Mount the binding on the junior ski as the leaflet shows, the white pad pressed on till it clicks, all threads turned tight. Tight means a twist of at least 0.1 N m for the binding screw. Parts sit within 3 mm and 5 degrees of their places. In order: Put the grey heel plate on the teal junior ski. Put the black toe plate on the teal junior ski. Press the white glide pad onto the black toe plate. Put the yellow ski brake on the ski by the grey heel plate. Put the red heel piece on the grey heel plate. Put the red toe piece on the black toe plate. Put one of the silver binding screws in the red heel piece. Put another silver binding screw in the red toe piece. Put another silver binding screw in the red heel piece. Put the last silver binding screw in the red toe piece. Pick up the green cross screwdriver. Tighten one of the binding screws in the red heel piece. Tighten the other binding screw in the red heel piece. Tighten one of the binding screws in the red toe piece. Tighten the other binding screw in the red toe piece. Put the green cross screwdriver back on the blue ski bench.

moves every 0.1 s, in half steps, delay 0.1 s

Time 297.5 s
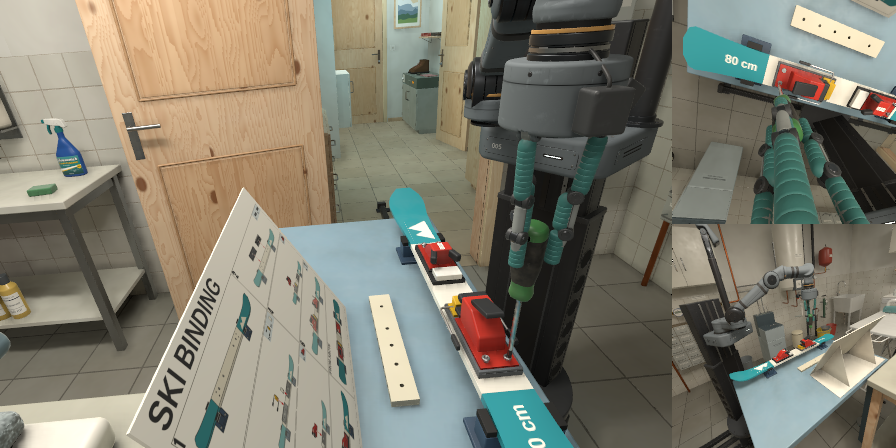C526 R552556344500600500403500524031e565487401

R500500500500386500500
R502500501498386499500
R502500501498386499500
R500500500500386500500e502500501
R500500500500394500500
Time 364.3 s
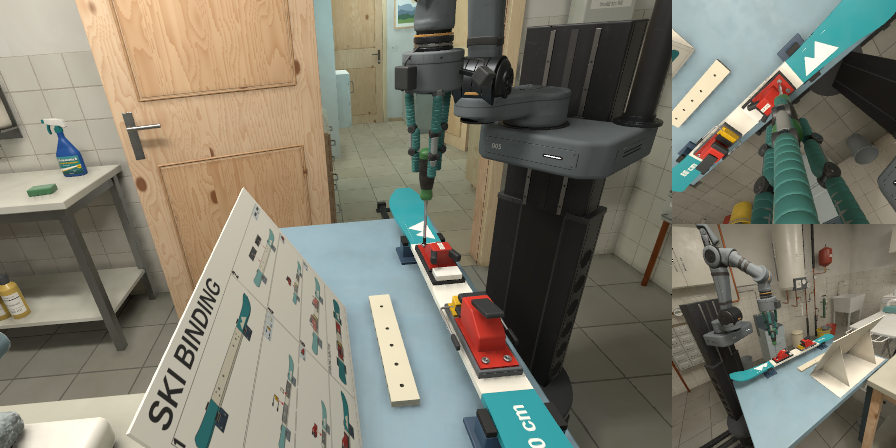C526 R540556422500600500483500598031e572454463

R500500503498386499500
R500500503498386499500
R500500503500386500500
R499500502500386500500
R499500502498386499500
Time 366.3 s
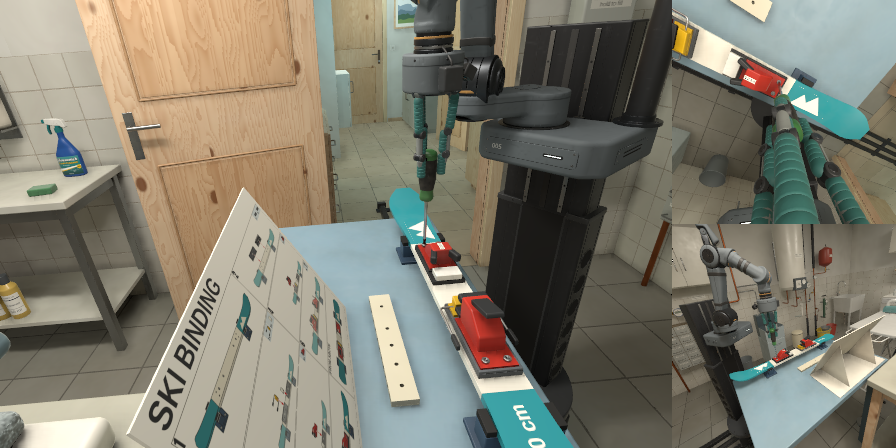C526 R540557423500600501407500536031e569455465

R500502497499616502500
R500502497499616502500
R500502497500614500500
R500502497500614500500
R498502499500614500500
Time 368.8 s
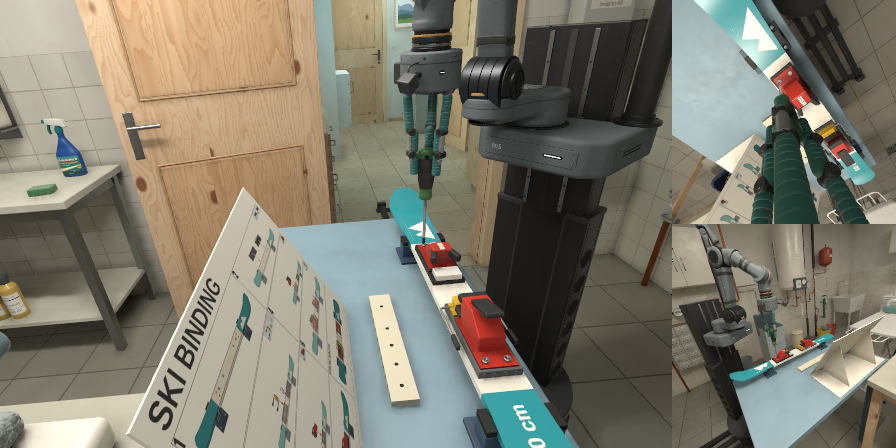C526 R539556422500600500594500535031e575454459

R502500501500386497500
R502500501498388499500
R501500498498388499500
R503498500498386499500
R502500501498386499500
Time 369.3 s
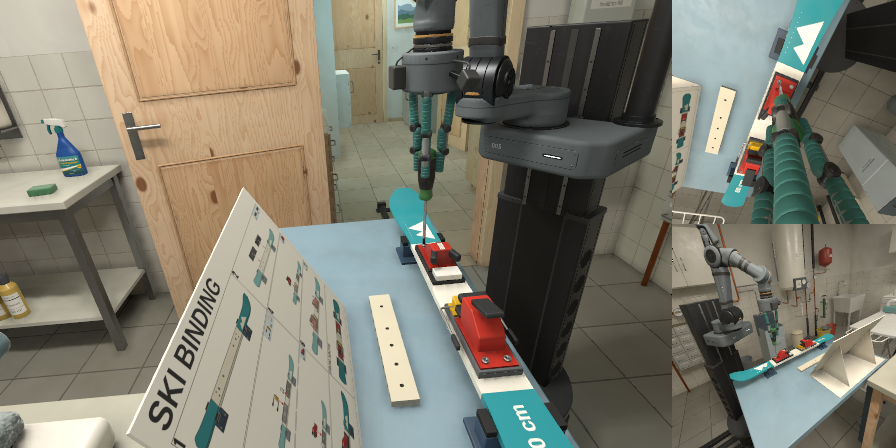C526 R539556422500600501525500597031e572454462

R500500503498386499500
R500500503500386497500
R502500501500386497500
R502500501498386499500
R500500503498386499500
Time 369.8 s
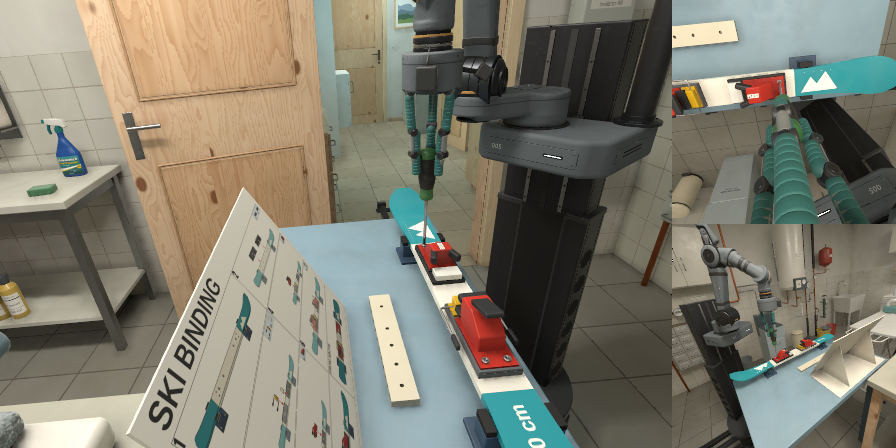C526 R540556422501600500420500560031e569455465

R500498503500386500500
R499498502500386500500
R499500502498386499500
R497500503498386499500
R496500502498386499500
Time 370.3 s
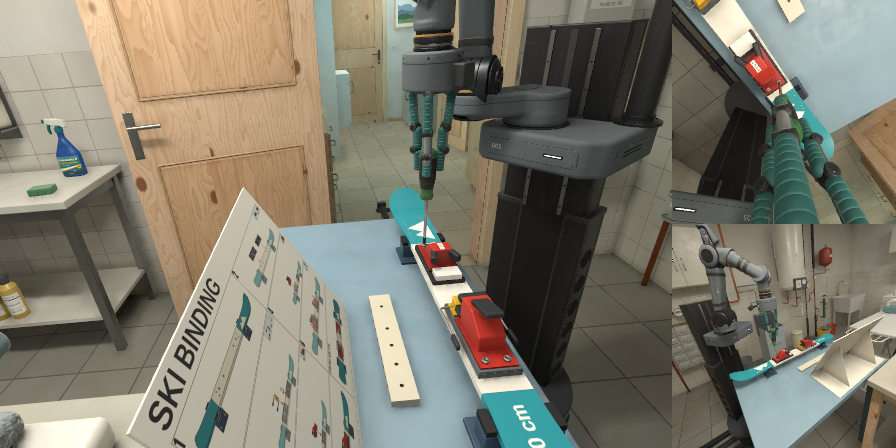C526 R540556423501600500409501459031e568455467

R497500500500394500500
R500504500500434500500
R500508500500484500500
R500506500500544500500
R501502498502590501500
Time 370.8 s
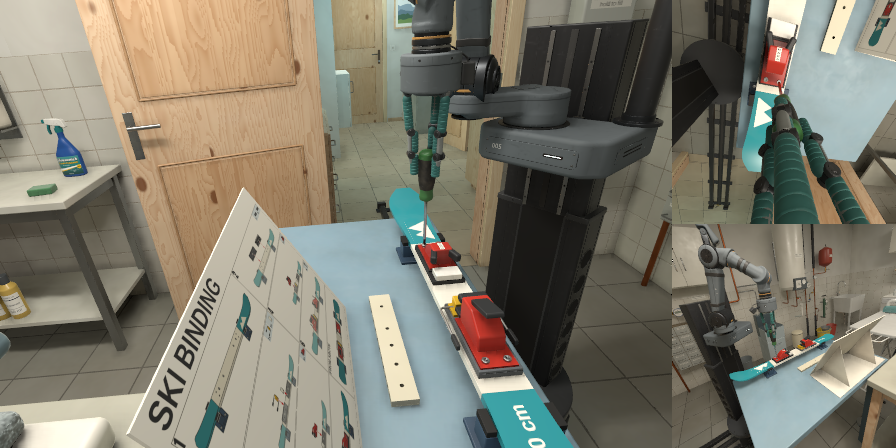C526 R539557423501600500448501415031e567455467

R501502498502612501500
R501502498502614501500
R501502498499614502500
R501502498499616502500
R500502497500616500500e501500496
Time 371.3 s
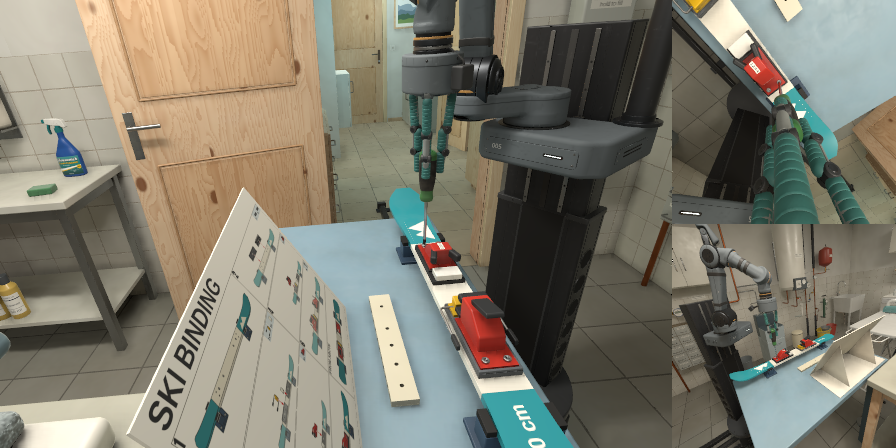C526 R540557423500600500400500505031e569455465

R500502497500614500500
R500502497500614500500
R500502497500614500500
R500502497502614501500
R500502497502614501500
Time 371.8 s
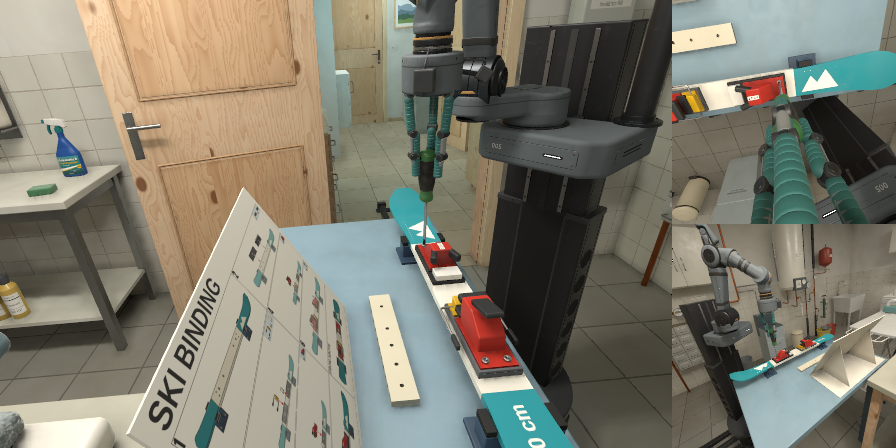C526 R540557422501600501447500585031e570455463

R498502499499614502500
R498502499499614502500
R498502499499614502500
R497502497500614500500
R498502499500614500500e508500491
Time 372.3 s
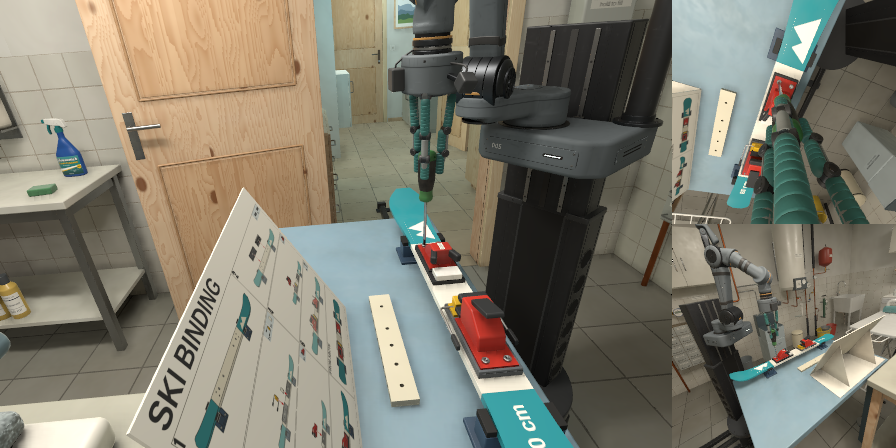C526 R539557422500600500558499581031e573454460

R498502499500614503500
R499502502499614502500
R499502502500614500500
R498502499502614501500
R500502500502606501500
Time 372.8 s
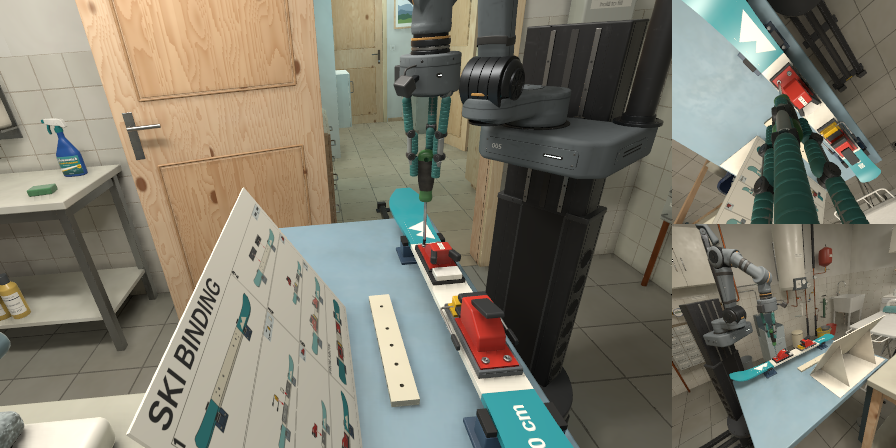C526 R539557423501600500599499488031e577454456

R500502500500568500500
hold
hold
hold
R501498498499500502500
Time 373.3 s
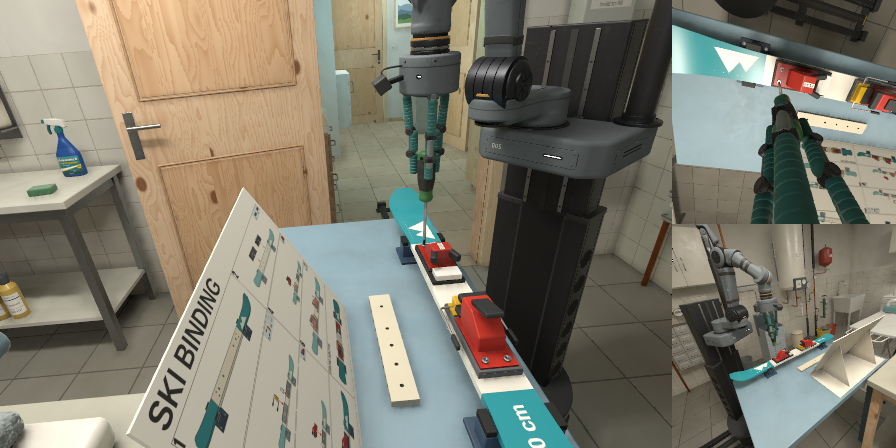C526 R538557423501600501586500450031e578454455

R501494498499492502500
R498494499498452499500
R498496499498410499500e482500519
R500500500498390499500
R501500498498386499500
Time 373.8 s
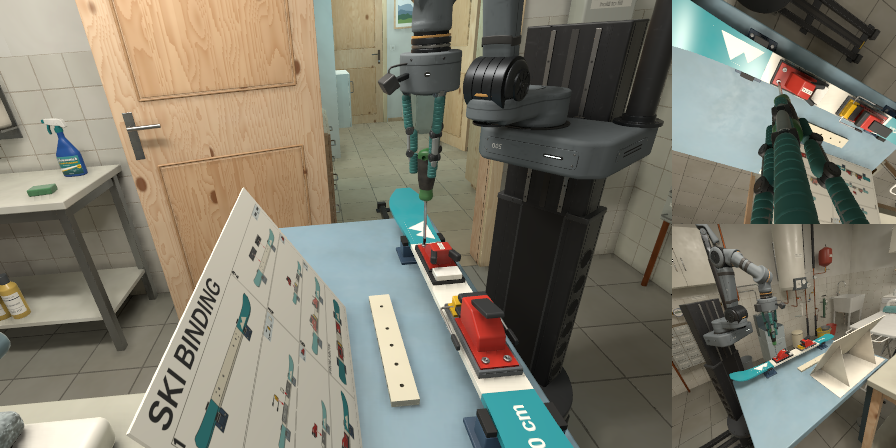C526 R539556422500600501598500482031e577454457

R503500497498386499500
R501500498498386499500
R502500501498386499500
R502498501498386499500
R503498500498386499500
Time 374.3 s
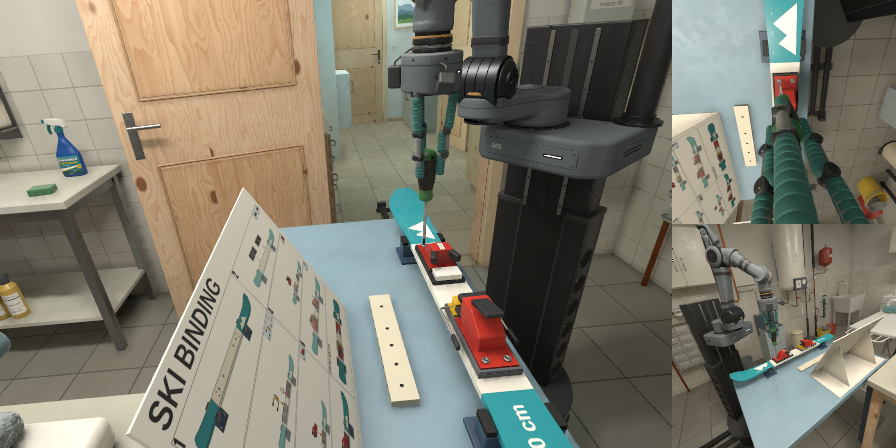C526 R539556422500600500554500584031e573454461

R503500500498386499500
R502500501500386497500
R500500503500386497500
R502500501498386499500
R502500501498386499500
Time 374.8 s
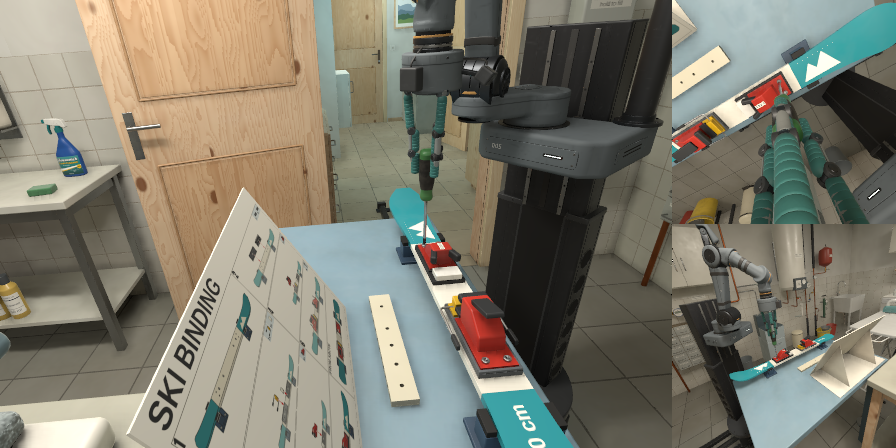C526 R539556422501600500452500588031e570455464

R500500503500386500500
R500500503500386500500
R500498503498386499500
R500498503500388497500
R497500503498388499500
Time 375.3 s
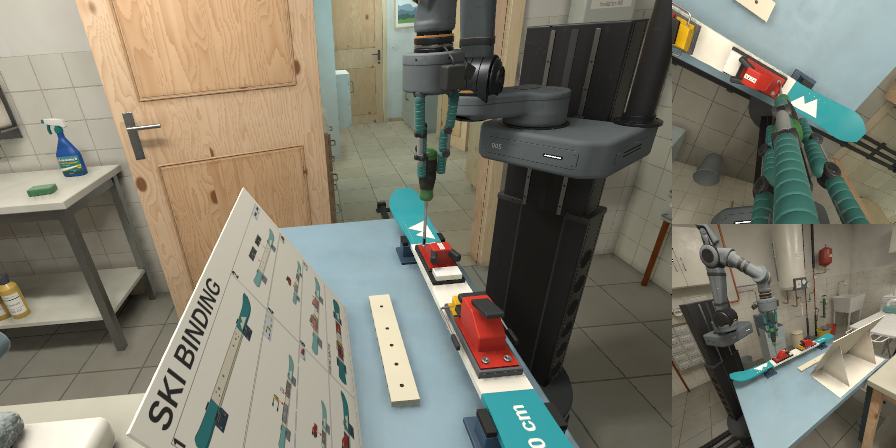C526 R540556423500600500401500511031e569455466

R496500502500386500500
R497500500500384500500
R498500499500394500500
R500504500498434499500
R500508500500484500500
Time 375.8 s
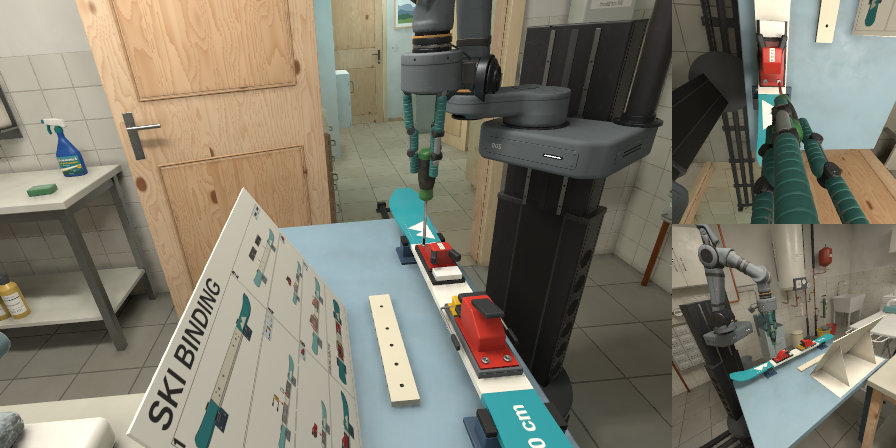C526 R539556423500600501441501420031e567455467

R500506500500544500500
R500504500500590500500
R501504498502610501500
R501502498502616501500
R501502498502616501500
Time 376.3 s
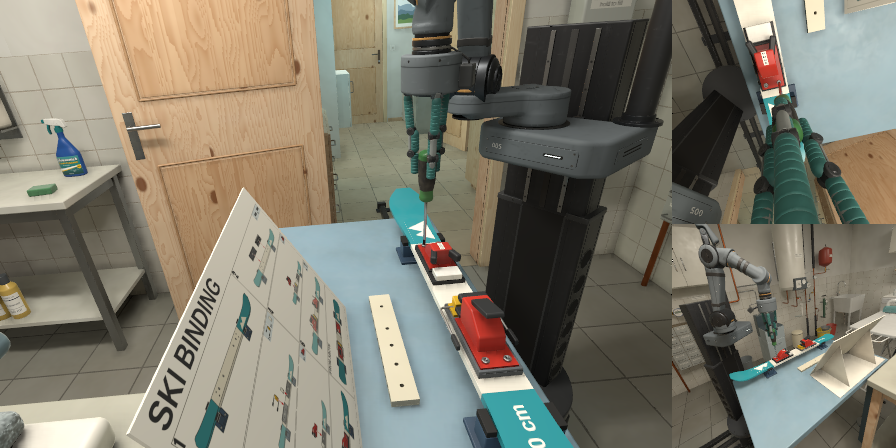C526 R540557423500600501408501462031e568455466

R501504498500616500500e501500498
R501504498499616502500
R501504498499616502500
R500502497500616500500
R498502496500616500500
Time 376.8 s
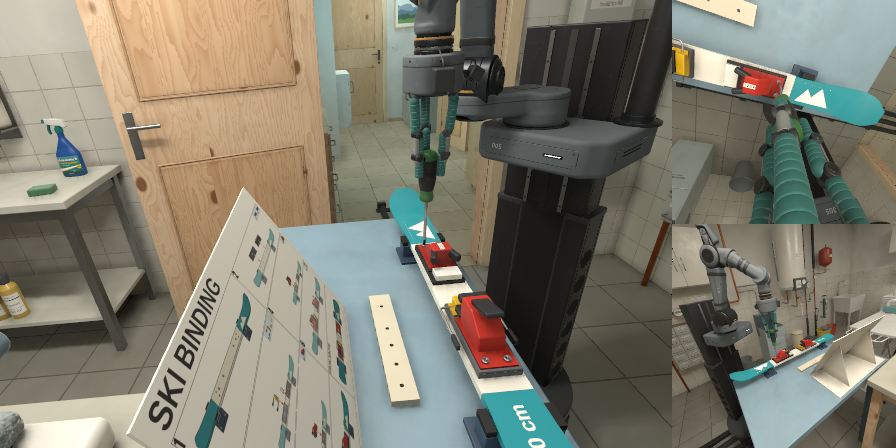C526 R540557423500600500423500563031e569455464

R500502497500616500500
R498502499500616500500
R498502499500616500500
R500502497502614501500
R500502497502614501500
